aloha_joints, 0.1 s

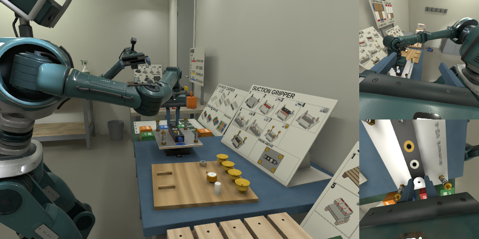R joints 73 13 -67 72 -112 102 160, 536 -57 106, 0 0 -100, -96 28 0, 27. L joints 51 38 -19 98 -55 85 -53, 434 126 350, -15 -96 -22, -97 18 -14, 110. Torso joints 405. Base. Camera 106 -963 386, 44 86 -26, 89 -45 1
[0.896, 0.667, -0.327, 1.712, -0.953, 1.491, -0.921, 1.00, 1.275, 0.232, -1.172, 1.265, -1.954, 1.784, 2.784, 0.25, 0.405, 0.000, 0.000, 0.000]

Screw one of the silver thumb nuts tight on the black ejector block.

[0.896, 0.667, -0.327, 1.712, -0.953, 1.491, -0.921, 1.00, 1.275, 0.234, -1.172, 1.267, -1.954, 1.783, 2.784, 0.34, 0.405, 0.000, 0.000, 0.000]
